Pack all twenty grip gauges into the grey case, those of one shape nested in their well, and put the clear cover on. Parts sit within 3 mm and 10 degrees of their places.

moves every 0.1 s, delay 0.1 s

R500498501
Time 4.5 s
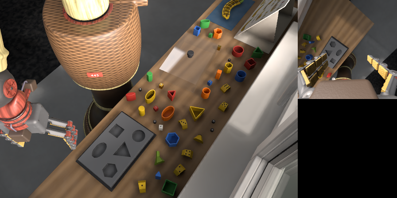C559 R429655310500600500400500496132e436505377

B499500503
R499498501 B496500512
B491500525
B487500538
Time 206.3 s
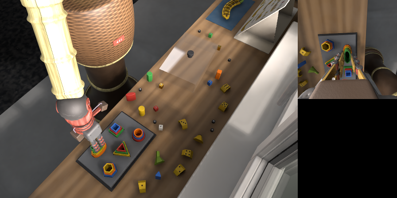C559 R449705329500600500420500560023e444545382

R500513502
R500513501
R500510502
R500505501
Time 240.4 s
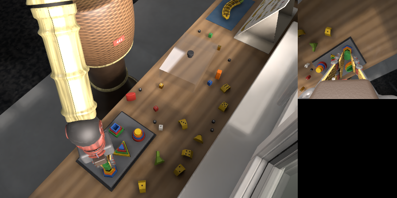C559 R461699309500600500408500461023e450549376

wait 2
R500499501
R500501501
R500504501
R500506501
R500510501
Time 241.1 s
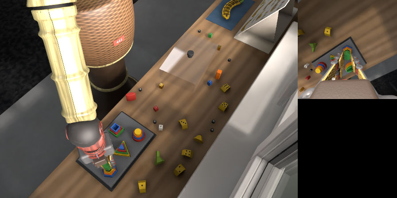C559 R461700309500600500408500461023e450550376

R499514502
R499517503
R500517502499500500500
R500512501
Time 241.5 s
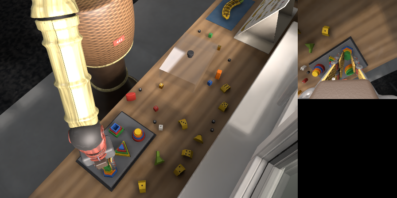C559 R461706309500600501408500461023e450554374

R500506501
hold
hold
R500499502500500500511
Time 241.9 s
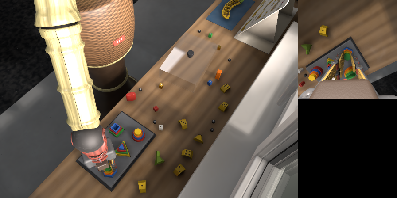C559 R461710309500600500408500461023e450557373

hold
hold
hold
hold
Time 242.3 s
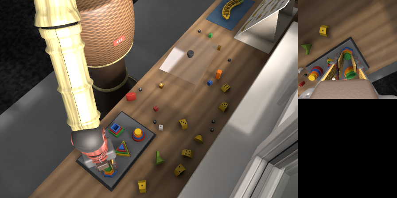C559 R461710309500600500408500461030e451557373

hold
R500497502
R501490503
R504482504
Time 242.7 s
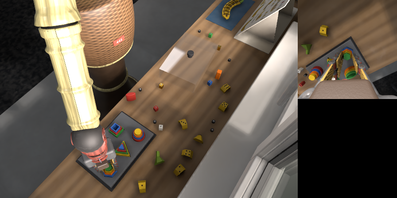C559 R461710309500600500408500461034e450557373

R512478511500498500500
R522481522500495500497
R531485532500494500500
R537487536500493500500
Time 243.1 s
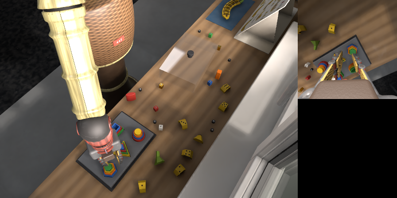C559 R467703315500600500410500457034e453550376

R540488538500492500500
R540490539501492500500
R540492539501492500500
R540493539501492500500
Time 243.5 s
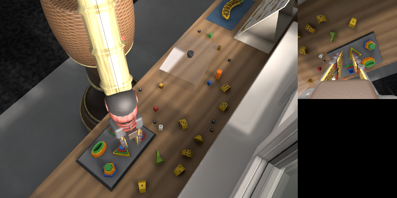C559 R483699330500600500415500448031e463542384

R541494540500492499500
R541494539500493499500
R540495540501493500500
R540495539501492500500
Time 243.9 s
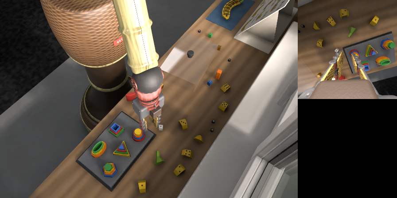C559 R500697346500600499421499439031e474537393

R541496539501492499500
R541497539500492499500
R540498539500492499500
R540498539501492499500
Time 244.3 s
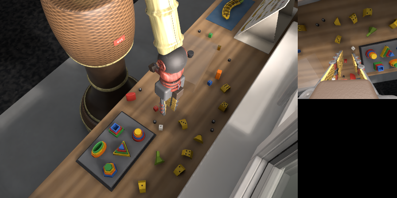C559 R517696362499600499428499430031e485535402

R540498538501492499500
R540499538501492500500
R540499538501492500500
R540500538501492499500
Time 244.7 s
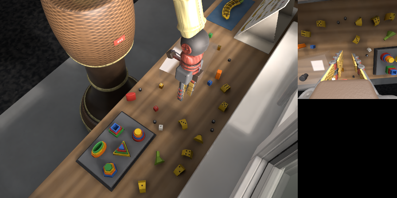C559 R534696378499600500437499422031e496535412

R539501538500492499500
R539501538500492499500
R540502538501492499500
R540503538501493499500
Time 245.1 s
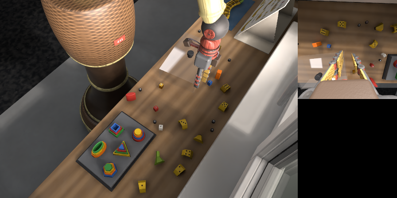C559 R551697394499600499446499416031e507536422

R539505538501492499500
R539505537501492499500
R536507535501493499500
R534508532500494499500
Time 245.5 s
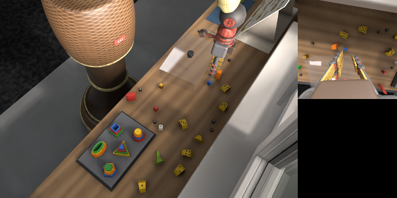C559 R568700410499600500456499410031e516540432

R525511525500495499500
R516513517501496499500
R507513507
R502511502
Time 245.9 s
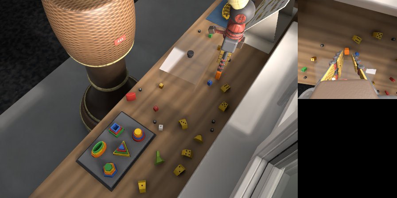C559 R577705420499600500462500408031e524547439

R499508500
R499505500
R499501500
hold
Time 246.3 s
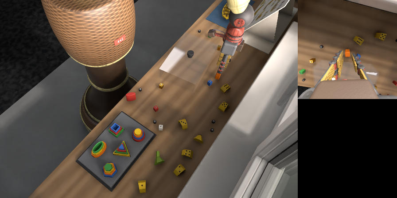C559 R578709420500600500462500408031e525550439

hold
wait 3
R498498499
R497499499
hold
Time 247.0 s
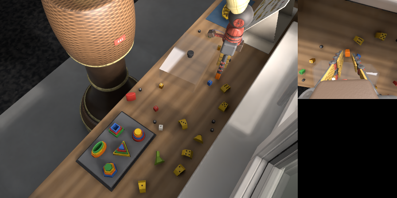C559 R578709420500600500462500408031e525550438

R498498500
hold
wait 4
R499503500
R500508500500501500500
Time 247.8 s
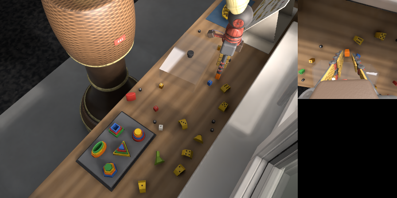C559 R577709419500600500462500408031e525550438

R500511501
R499510501
R498507500
R498504500
